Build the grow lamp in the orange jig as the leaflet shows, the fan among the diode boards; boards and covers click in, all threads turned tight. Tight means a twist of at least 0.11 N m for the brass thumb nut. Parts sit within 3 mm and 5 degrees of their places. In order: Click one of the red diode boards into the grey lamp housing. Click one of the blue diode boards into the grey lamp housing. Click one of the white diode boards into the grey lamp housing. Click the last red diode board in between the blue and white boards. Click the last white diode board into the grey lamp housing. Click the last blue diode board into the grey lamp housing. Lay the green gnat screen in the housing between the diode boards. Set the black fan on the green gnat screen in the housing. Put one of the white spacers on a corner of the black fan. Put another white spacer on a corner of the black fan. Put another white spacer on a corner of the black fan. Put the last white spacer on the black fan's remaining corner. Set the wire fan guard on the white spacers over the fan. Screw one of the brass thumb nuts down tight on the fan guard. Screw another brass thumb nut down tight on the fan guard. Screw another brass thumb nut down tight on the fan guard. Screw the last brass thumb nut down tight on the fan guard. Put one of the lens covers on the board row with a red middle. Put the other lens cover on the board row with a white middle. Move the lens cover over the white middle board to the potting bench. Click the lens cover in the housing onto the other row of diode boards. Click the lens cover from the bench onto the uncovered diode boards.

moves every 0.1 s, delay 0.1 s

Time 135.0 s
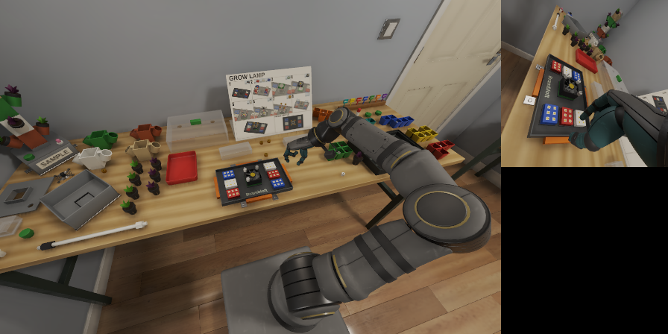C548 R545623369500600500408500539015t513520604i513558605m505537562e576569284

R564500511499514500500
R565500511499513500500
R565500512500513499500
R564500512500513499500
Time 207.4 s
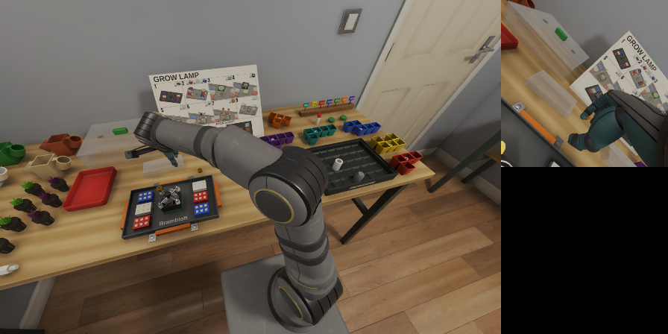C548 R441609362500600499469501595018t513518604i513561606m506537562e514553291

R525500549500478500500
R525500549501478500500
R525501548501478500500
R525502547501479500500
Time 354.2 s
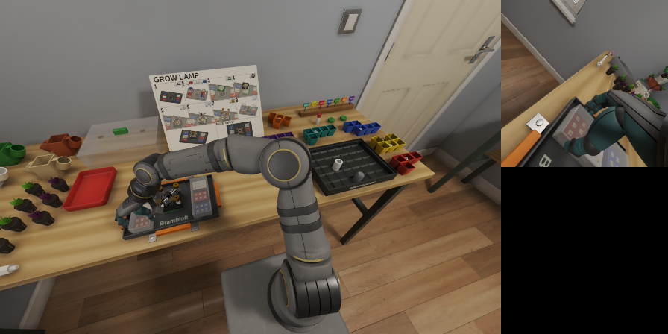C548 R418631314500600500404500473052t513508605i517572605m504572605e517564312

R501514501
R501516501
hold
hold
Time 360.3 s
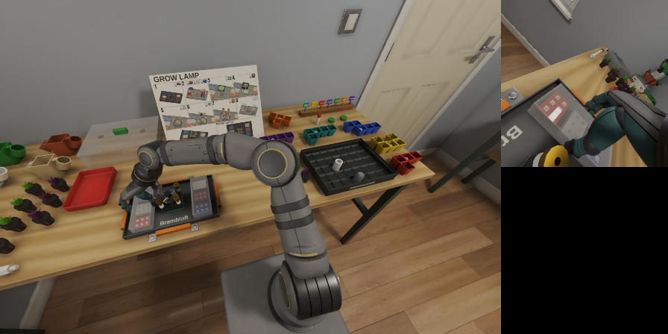C548 R415631326500600499404500473053t513507605i518572606m503572605e514570317

R501474500
R501474500
R500474501
R500476500e501498498
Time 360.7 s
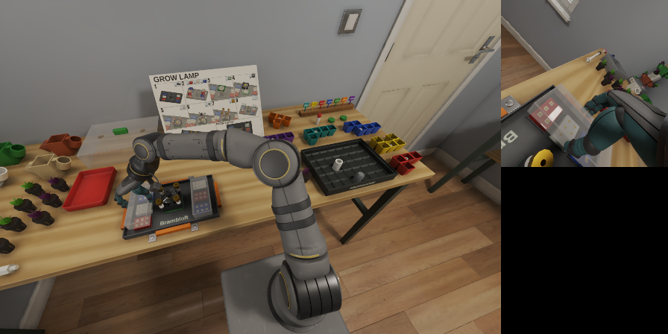C548 R415622326500600500404500473053t513507605i517572606m503572605e514567315

R501484500
hold
R501498501
hold
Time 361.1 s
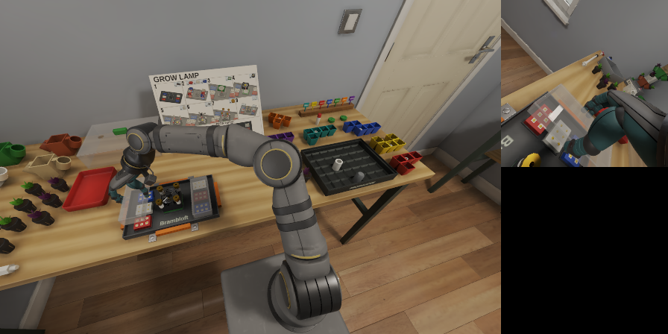C548 R415617326500600499404500473053t513507605i517572606m503572605e514567315

hold
R501506500499499501500
R501512500499498501500
R501519501
R501521501
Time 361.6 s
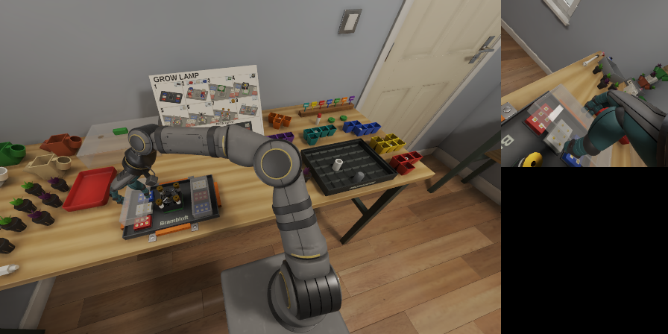C548 R415620326499600499404499471053t513507605i517572606m503572605e514568316

R501521500
R501518500
R501514500t500523497i500485499
R501510500
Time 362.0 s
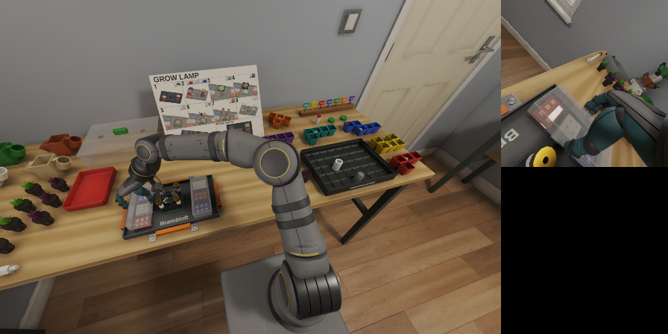C548 R415627326499600499404499471053t513507605i517572606m503572605e514570318

R501506500
R500504500
hold
R501502501
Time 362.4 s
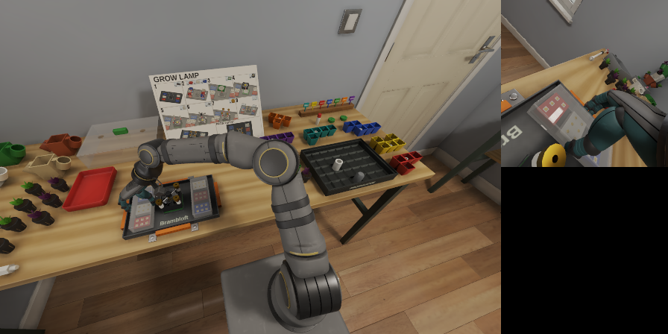C548 R415630326499600499404499471053t512507605i518572606m503573605e514571318

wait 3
R501501500500501500500t502527495i500483498m500490498
R502500500500502500500t502528495i500482498m500489498
hold
R502501501
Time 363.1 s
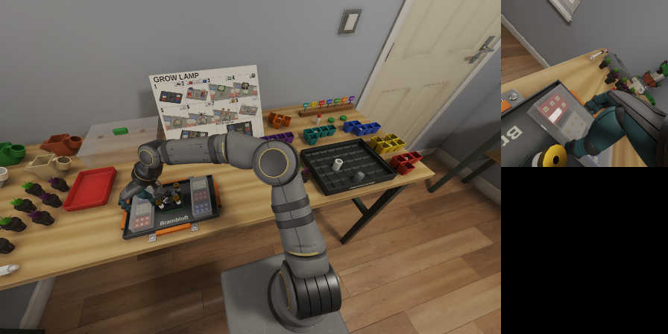C548 R415630326499600499404499472052t512507605i518572606m503573605e514570318

R501502500
hold
hold
R501500500t503532493i499479497m500488498
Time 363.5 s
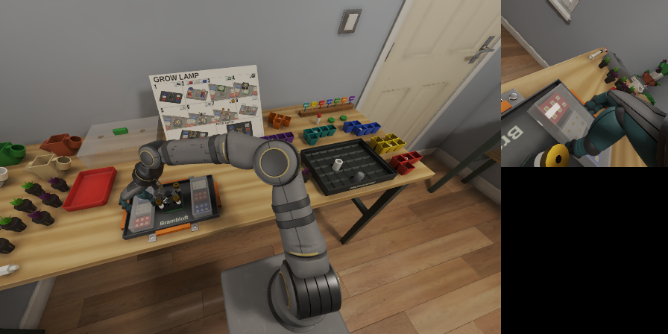C548 R415630326499600499404499473052t512508605i518572606m503572605e515570318

Rt504535491i499477496m500487497
R501502500t504536491
R501504500m500486497
R501507500i499477496
R501509500m500487498
R501511500
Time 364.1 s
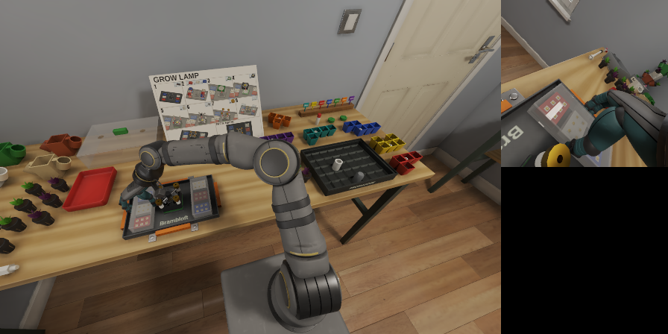C548 R415631326498600499404498473052t512507605i518571605m503572605e514570318

R501513500
R501515500
R501516500
R501516501
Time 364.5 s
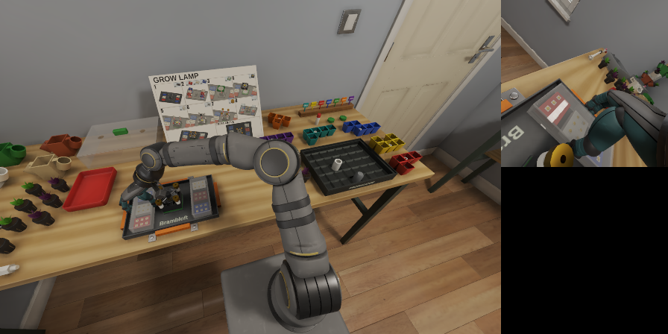C548 R414631326497600499404497473052t512506605i518570605m503571604e514570318

R501516501
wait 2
R501517501t504541489i499476496m500487499
R501519501t504542488i499475496
R501520501
R501521501
hold
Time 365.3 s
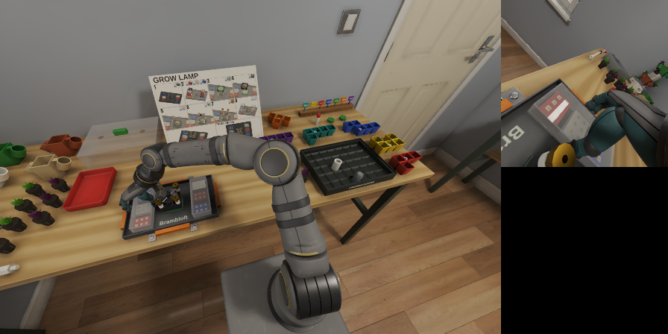C548 R414632326497600499404497473052t512506604i518570605m503571604e514571319

hold
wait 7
R501513501t504537491i499478497m501488499
R501508501t503534493i499480497m501490499
R501503501t503531494i499482498m501491499
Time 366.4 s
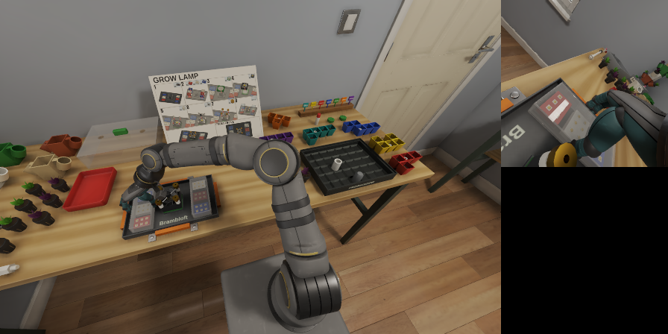C548 R414632326497600499404497473052t512507604i518571605m503571604e514571319

R501500501t503529495i500483498
R501499501t503527496i500484499
Rt502526496m500491499
Ri499485498m500492499
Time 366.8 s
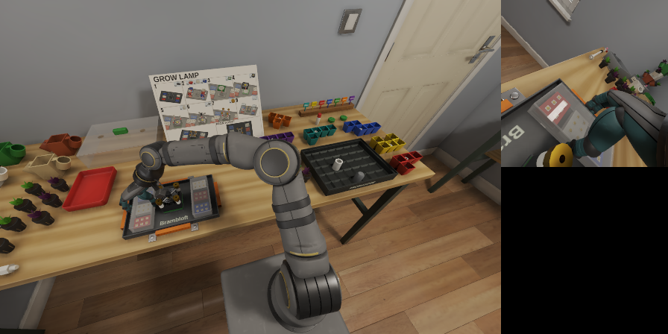C548 R415631326499600499404498473052t512507604i518572605m504572605e515570318

Rt502525496
Rt502524497i499485499
hold
R500499500
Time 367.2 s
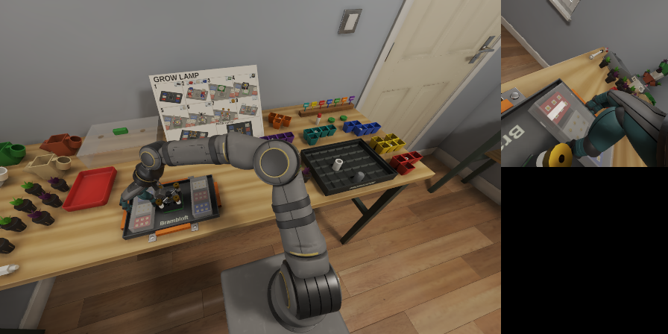C548 R415631326499600499404499473053t512507604i518572605m503572605e515570318

R500497500t501523497
R501496500
hold
hold
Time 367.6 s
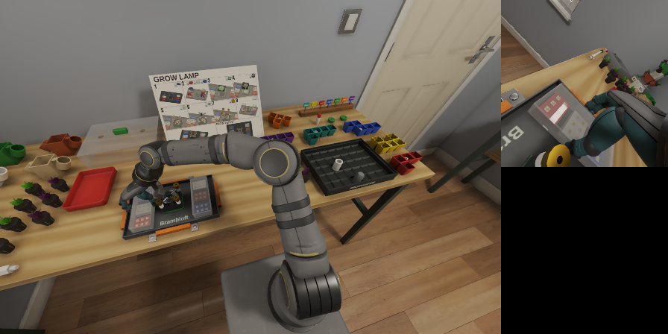C548 R415630326499600499404499473053t512507604i518572605m503572605e515570317

hold
R500498500
R500495500
R501491500t501522497i500486499
R501487501t501521497i500487499m500492499
R501483501
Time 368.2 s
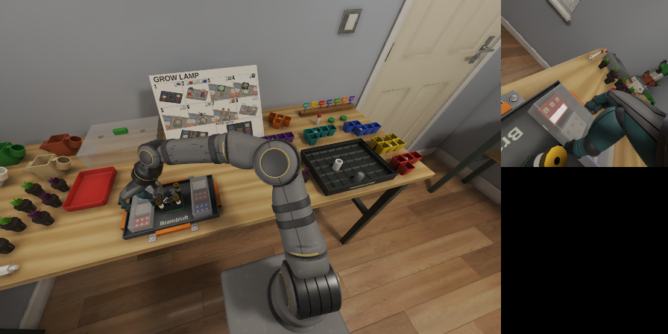C548 R415629326499600499404499473053t512507604i518572605m503572605e515569317

R501477501
R501463500
R501449502500501500500
R501450507500507500500
